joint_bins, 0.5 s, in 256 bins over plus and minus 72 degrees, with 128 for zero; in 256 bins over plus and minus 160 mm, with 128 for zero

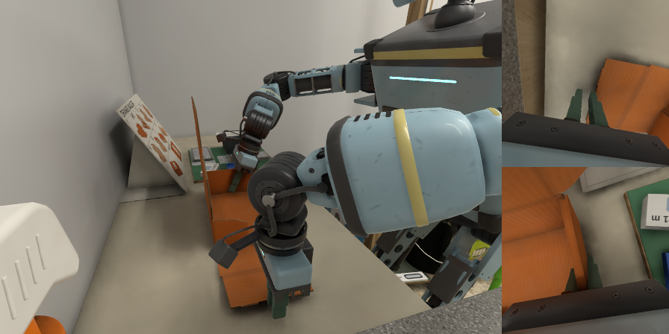R joints 103 45 -99 106 55 -68 74, 551 -221 21, 40 -3 -91, -7 -100 0, 9. L joints 117 30 -115 77 100 -68 41, 581 211 27, 0 -2 -100, -6 -100 2, 13. Torso joints 440. Base. Camera 704 481 377, -27 -89 -38, -96 30 -1

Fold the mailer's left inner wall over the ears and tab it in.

128 128 128 128 128 128 128 0 126 136 136 128 142 133 114 33 128 128 128 128
